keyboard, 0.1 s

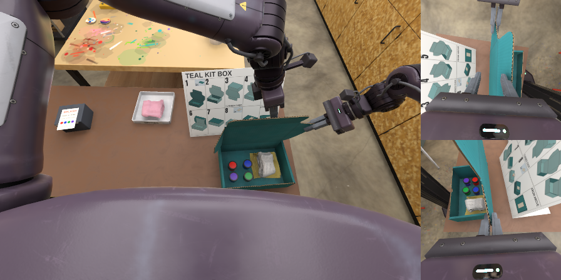R 353 537 322, -65 76 -1, -3 -2 100, 5. L 188 425 321, 35 94 1, 2 0 -100, 45. Base. Camera 741, 0 89 45, 100 0 0

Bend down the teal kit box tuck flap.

R> x4 L> f5 s4
